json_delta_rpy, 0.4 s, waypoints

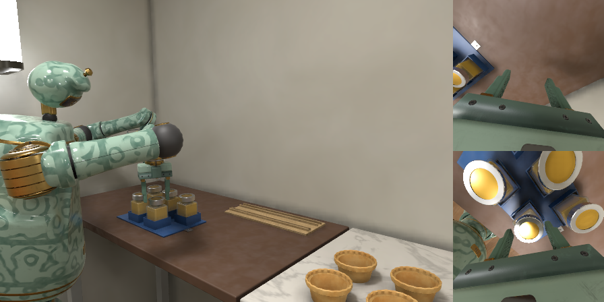R 388 108 106, 0 -1 -100, 100 4 0, 65. L 401 488 156, 0 0 -100, 35 94 0, 72. Base. Camera 262 -1080 435, 30 94 -14, 95 -31 -2

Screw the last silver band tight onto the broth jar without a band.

{"right": {"position": {"x": 0.1, "y": 0.3, "z": -0.1}, "rotation": {"roll": -0.1, "pitch": 0.1, "yaw": -1.0}, "grip": 0.42}, "left": {"position": {"x": 0.1, "y": -0.3, "z": 0.0}}}
